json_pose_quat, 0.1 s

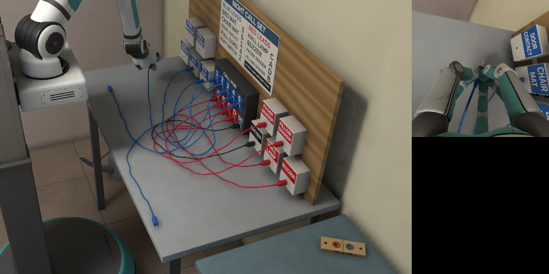R 523 362 101, 43 60 -68, 67 -72 -20, 6, tips 0 -9 141, 6 -2 139, 7 8 141, -2 13 143, -11 -9 144. Base. Camera -97 -1507 1201, 34 72 -60, 92 -40 5
{"arm": {"position": [0.523, 0.362, 0.101], "rotation": [0.231, -0.866, -0.296, -0.329], "gripper": 0.006, "thumb": [0.000, -0.009, 0.141], "index": [0.006, -0.002, 0.139], "middle": [0.007, 0.008, 0.141], "ring": [-0.002, 0.013, 0.143], "little": [-0.011, -0.009, 0.144]}, "base": [0.000, 0.000, 0.000]}

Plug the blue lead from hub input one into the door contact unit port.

{"arm": {"position": [0.538, 0.380, 0.100], "rotation": [0.206, -0.885, -0.223, -0.354], "gripper": 0.017, "thumb": [0.000, 0.010, 0.127], "index": [-0.018, 0.006, 0.117], "middle": [-0.011, -0.015, 0.117], "ring": [0.012, -0.018, 0.114], "little": [0.020, 0.009, 0.114]}}
